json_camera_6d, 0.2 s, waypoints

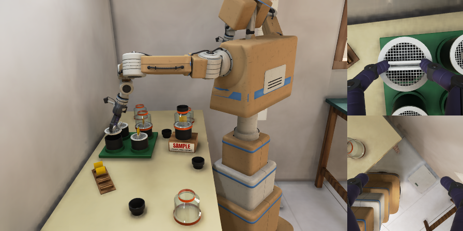R 314 -351 1655, -16 81 56, 73 -29 62, 107, tips 0 -62 146, 0 61 147. L -309 59 1295, -36 85 39, 12 -37 92, 41, tips 0 29 146, 0 -29 146. Base. Camera 1431, -4 -93 -37
{"right": {"position": [0.314, -0.351, 1.655], "rotation": [-0.666, -0.506, 0.548, 0.730, -0.288, 0.620], "gripper": 0.107, "thumb": [0.000, -0.062, 0.146], "index": [0.000, 0.061, 0.147]}, "left": {"position": [-0.309, 0.059, 1.295], "rotation": [-0.924, -0.380, -0.029, 0.124, -0.372, 0.920], "gripper": 0.041, "thumb": [0.000, 0.029, 0.146], "index": [0.000, -0.029, 0.146]}, "base": [0.000, 0.000, 0.000]}

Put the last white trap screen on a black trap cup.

{"right": {"position": [0.314, -0.351, 1.655], "rotation": [-0.666, -0.506, 0.548, 0.730, -0.288, 0.620], "gripper": 0.107, "thumb": [0.000, -0.062, 0.146], "index": [0.000, 0.061, 0.147]}, "left": {"position": [-0.313, 0.077, 1.298], "rotation": [-0.926, -0.371, -0.069, 0.081, -0.373, 0.924], "gripper": 0.027, "thumb": [0.000, 0.016, 0.143], "index": [0.000, -0.008, 0.140]}, "base": [0.000, 0.000, 0.000]}
